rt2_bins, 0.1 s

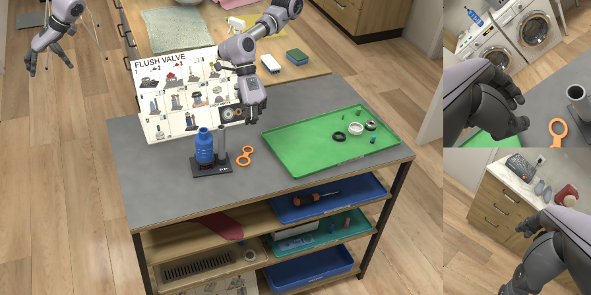R 704 -140 1159, 0 0 -100, 87 -50 0, 96, tips 15 -12 123, 26 105 124, 5 106 125, -16 106 122, -40 102 103. L 374 401 1045, -1 0 -100, -50 -87 1, 18, tips 15 -30 124, 22 -63 125, 5 -63 125, -11 -40 66, -27 -37 60. Base. Camera 1227 1050 1916, -55 -48 -68, -66 75 0

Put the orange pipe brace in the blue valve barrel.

0 128 128 128 128 128 128 0 128 128 128 128 128 128 128 128 128 128 128 128 128 128 128 121 125 110 128 128 156 162 128 130 128 128 125 128 128 125 128 128 128 128 128 128 128 128 128 128
